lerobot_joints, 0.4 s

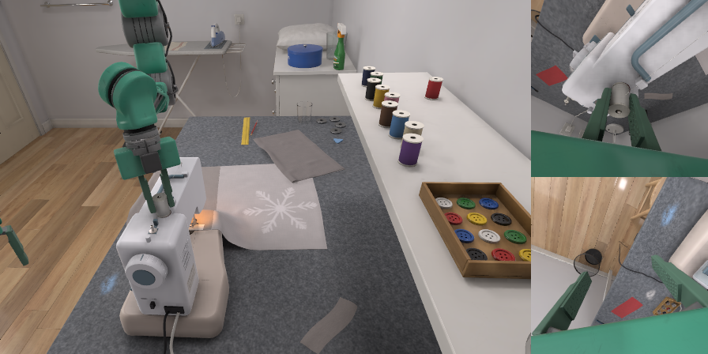R joints 1 -49 26 120 139 119 139, 228 -238 223, 0 0 -100, 0 100 0, 104. L joints -25 -27 29 111 38 -123 59, 362 89 306, 26 -3 -97, 13 99 0, 27. Torso joints 575. Base. Camera 936 -46 738, -69 47 -55, 58 81 -3
{"right_j1.pos": 0.5, "right_j2.pos": -49.0, "right_j3.pos": 26.1, "right_j4.pos": 119.7, "right_j5.pos": 139.4, "right_j6.pos": 119.5, "right_j7.pos": 138.9, "right_grip.pos": 100, "left_j1.pos": -24.8, "left_j2.pos": -27.0, "left_j3.pos": 29.3, "left_j4.pos": 111.3, "left_j5.pos": 38.2, "left_j6.pos": -123.2, "left_j7.pos": 58.8, "left_grip.pos": 26, "t1.pos": 574.9, "forward.pos": 0.0, "left.pos": 0.0, "turn_left.pos": 0.0}

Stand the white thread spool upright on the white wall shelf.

{"right_j1.pos": 0.5, "right_j2.pos": -49.0, "right_j3.pos": 26.1, "right_j4.pos": 119.7, "right_j5.pos": 139.4, "right_j6.pos": 119.5, "right_j7.pos": 138.9, "right_grip.pos": 100, "left_j1.pos": -24.2, "left_j2.pos": -27.6, "left_j3.pos": 36.9, "left_j4.pos": 111.6, "left_j5.pos": 46.1, "left_j6.pos": -135.4, "left_j7.pos": 65.7, "left_grip.pos": 0, "t1.pos": 574.9, "forward.pos": -0.2, "left.pos": 0.0, "turn_left.pos": 0.0}
